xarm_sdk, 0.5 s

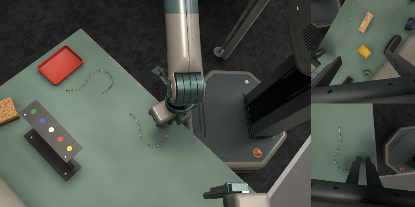R 490 219 842, 1 0 -100, -87 -49 0, 16. L 463 515 1133, 0 0 -100, 0 100 0, 128. Camera 636 469 1663, -13 -35 -93, -99 2 13
right.set_servo_cartesian([489.6, 219.3, 842.5, -179.8, -0.3, -60.9])
right.set_gripper_position(107)
left.set_servo_cartesian([462.8, 514.6, 1133.1, -179.9, -0.1, -179.9])
left.set_gripper_position(850)

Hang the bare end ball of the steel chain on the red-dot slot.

right.set_servo_cartesian([491.1, 216.9, 839.8, -179.8, -0.2, -60.8])
left.set_servo_cartesian([462.7, 514.8, 1133.1, -179.9, 0.0, -179.9])
